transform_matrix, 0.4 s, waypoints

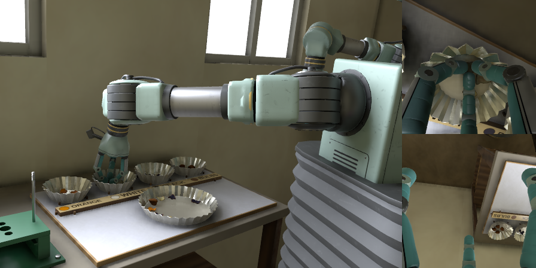R 448 -64 259, 0 0 -100, 0 100 0, 142, tips 0 -82 147, 71 41 147, -71 41 147. L 560 513 33, 14 10 -98, 97 -21 12, 8, tips 0 13 145, 10 -5 145, -10 -6 145. Base. Camera -560 646 468, 91 -33 -24, -32 -94 9
right matrix: -1.000 0.002 -0.003 0.448 0.002 1.000 0.002 -0.064 0.003 0.002 -1.000 0.259; gripper: 0.142; thumb: 0.000 -0.082 0.147; index: 0.071 0.041 0.147; middle: -0.071 0.041 0.147
left matrix: 0.193 0.971 0.139 0.560 0.973 -0.208 0.103 0.513 0.129 0.116 -0.985 0.033; gripper: 0.008; thumb: 0.000 0.013 0.145; index: 0.010 -0.005 0.145; middle: -0.010 -0.006 0.145
base: 0.000 0.000 0.000

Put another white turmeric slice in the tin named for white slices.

right matrix: -1.000 0.002 -0.002 0.448 0.002 1.000 0.001 -0.064 0.002 0.001 -1.000 0.259
left matrix: 0.194 0.971 0.139 0.557 0.973 -0.209 0.103 0.512 0.129 0.116 -0.985 0.046; gripper: 0.019; thumb: 0.000 0.018 0.146; index: 0.016 -0.009 0.147; middle: -0.016 -0.009 0.147
base: 0.000 0.000 -0.001
